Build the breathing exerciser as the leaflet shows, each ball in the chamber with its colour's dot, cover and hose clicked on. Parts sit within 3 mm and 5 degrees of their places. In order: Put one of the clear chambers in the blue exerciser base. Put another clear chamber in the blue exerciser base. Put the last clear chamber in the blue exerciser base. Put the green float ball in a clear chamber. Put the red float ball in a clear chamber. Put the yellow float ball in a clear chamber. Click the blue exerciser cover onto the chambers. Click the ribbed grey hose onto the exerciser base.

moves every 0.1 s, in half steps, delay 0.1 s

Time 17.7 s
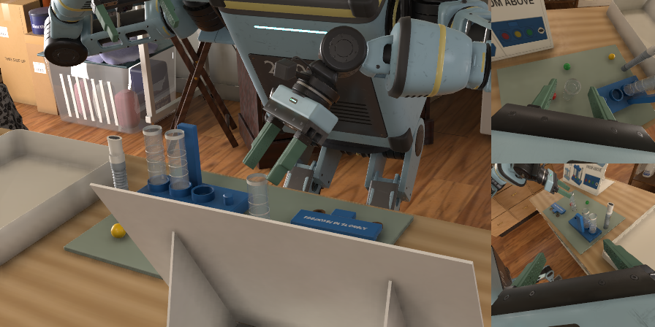C525 R446601614541560431414502450110e389624691 L495633523439571465450500587060e605605544

L487524494
L492512496
hold
hold
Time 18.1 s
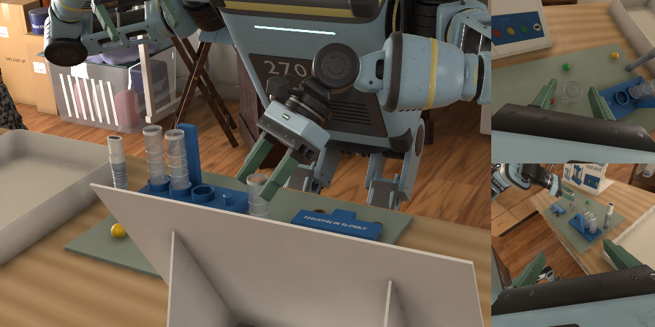C525 R446600614541560431414502450110e389624691 L492637522438571465451500587060e602608543

hold
L502500499500500500460
L500500500500500500460
L500500500500500500460
L500500500500500500460
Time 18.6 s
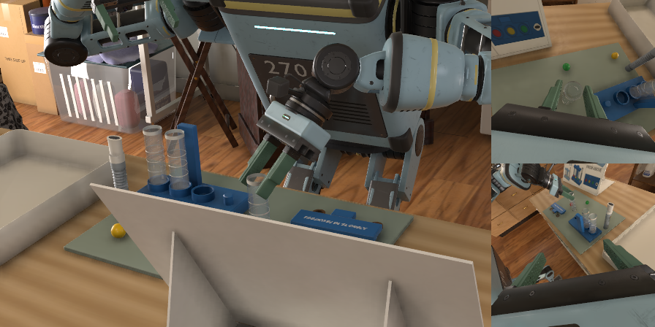C525 R446600614541560431414502450110e389624691 L492637522438571465451500587033e602608543

hold
hold
L500490500
L500474500
L491456510500504500500
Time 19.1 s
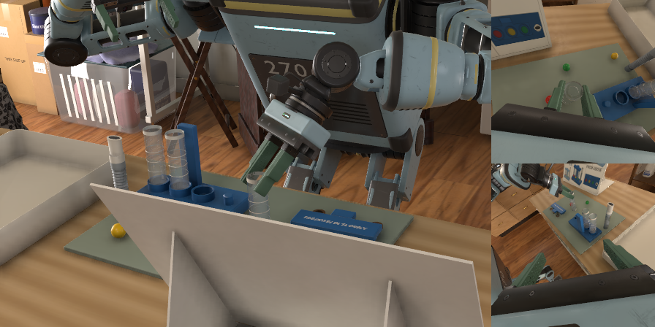C525 R446601614541560431414502450110e389624691 L492636522438571465451500587030e602608543

L476444528500512500500e483472496
L461450549500522500500e470470494
L446466567500530500500e457480493
L437482577500532500500e448490492
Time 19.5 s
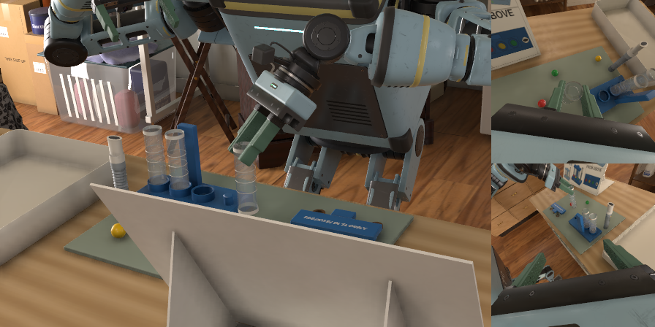C525 R446600614541560431414502450110e389624691 L486626530435571473461500592030e599602542

L436492580500530500500e446494493
L441496571501526502500
L452498561501520502500
L464500548500514500500
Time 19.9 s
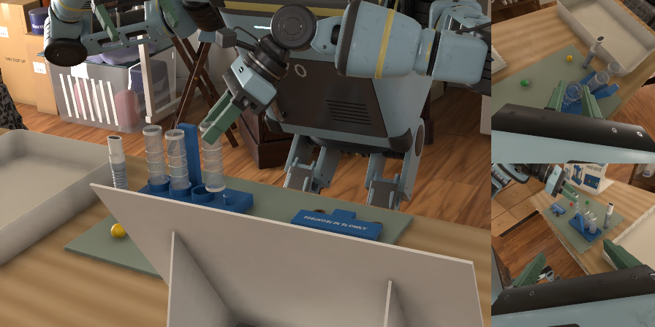C525 R446601614541560431414502450110e389624691 L473624546430571487481500598030e587601541

L476500533500510500500
L486500518
hold
hold
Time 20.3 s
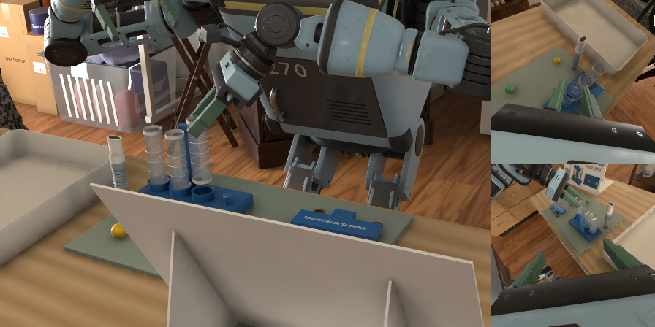C525 R446601614541560431414502450110e389624691 L469624552430571491487500599030e581601541

hold
L500510500
L498522501
L497528499
L500528500
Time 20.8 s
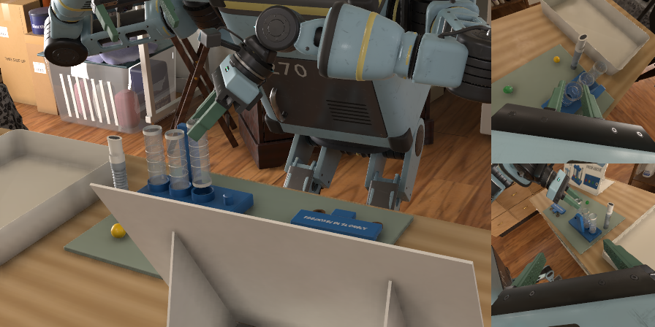C525 R446600614541560431414502450110e389624691 L468626552430571491487500599030e581602541

L500524500
L500522500
L500512500
hold
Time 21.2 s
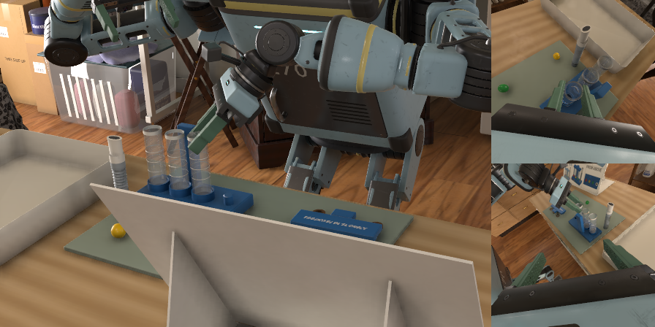C525 R446601614541560431414502450110e389624691 L468632552430571491487500599030e581605541

hold
L500502500502500499510
L500502500502500499506
hold
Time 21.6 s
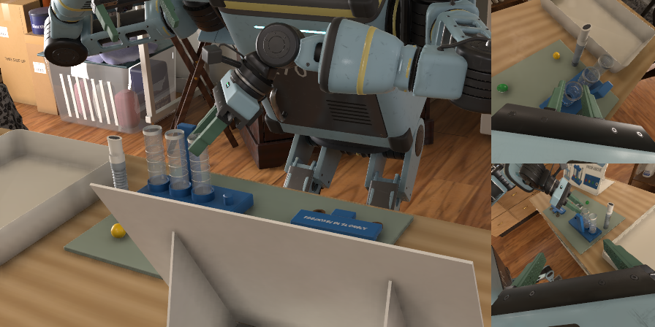C525 R446600614541560431414502450110e389624691 L468632552430571491487500599032e581606541

hold
L500490500
L500476500
L500460496e498474501
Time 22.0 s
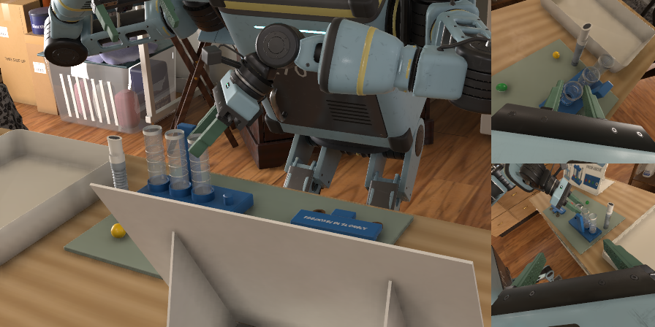C525 R446601614541560431414502450110e389624691 L468632552430571491487499599036e581606541

L503446490e501464502
L510450469500498500500
L521470437498496501500
L529490412499494503516
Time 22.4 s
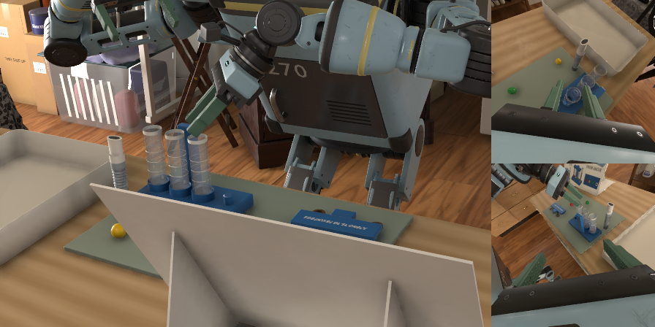C525 R446600614541560431414502450110e389624691 L469622549430571491487500599036e582600541

L532498403501494502500
L531504405500494500500
L529512408498494501500
L528530415499494503500
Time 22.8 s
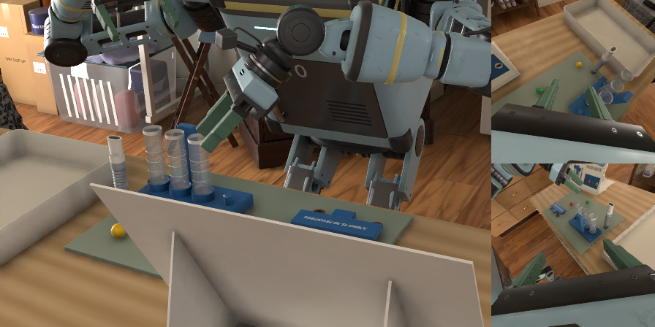C525 R447600614541560431414502450110e389624691 L476620529430570488483500598052e588602541

L526550422499494503500
L520566439501494502500
L514578456501494502500e511530502
L510576475498494501500
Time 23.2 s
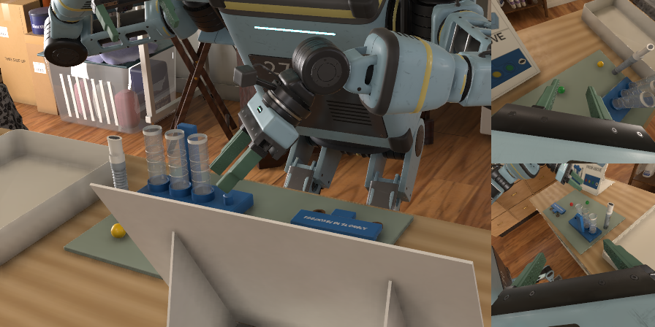C525 R447600614541560431414502450110e389624691 L481630513429569485479500598052e592608541

L506566487498496501500
L500550496
L499532498500498500500
L500518500
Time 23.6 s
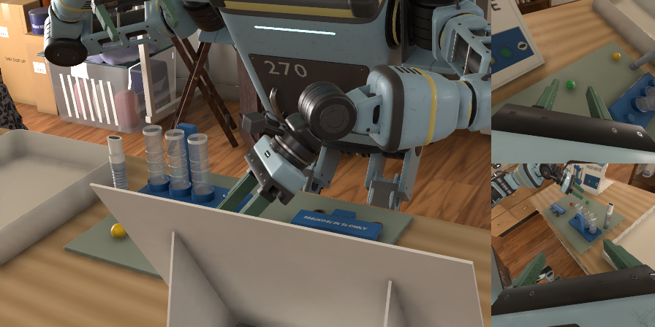C525 R446601614541560431414502450110e389624691 L482644509429568482476500597052e594614542

L501508502
hold
hold
hold
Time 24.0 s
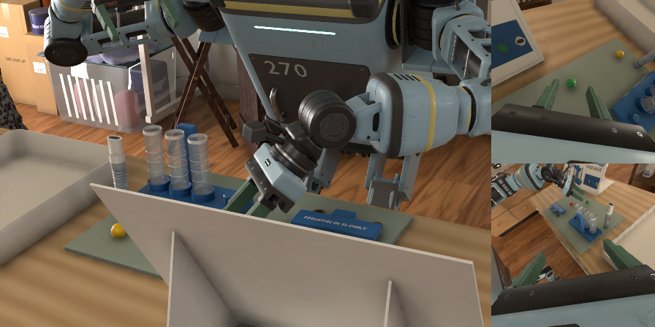C525 R446600614541560431414502450110e389624691 L482647509429568482475500597052e594615542

L490514495
L478530493
L474540493
L474540493
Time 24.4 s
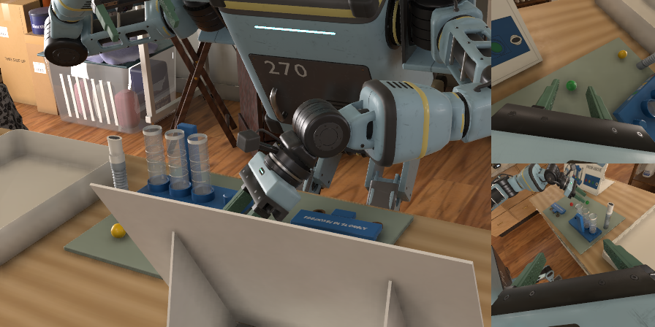C525 R446601614541560431414502450110e389624691 L479651508429568482475500597052e592617542

L478534493
L485524495
L492512496
hold
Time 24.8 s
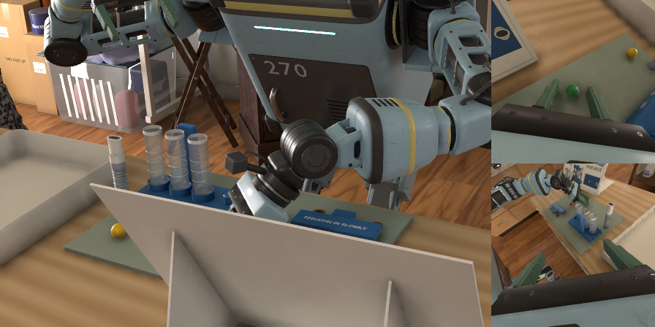C525 R446601614541560431414502450110e389624691 L475657506429569482475500597052e587620542

hold
hold
L500500500500500500460
L500500500500500500460
L500500500500500500460
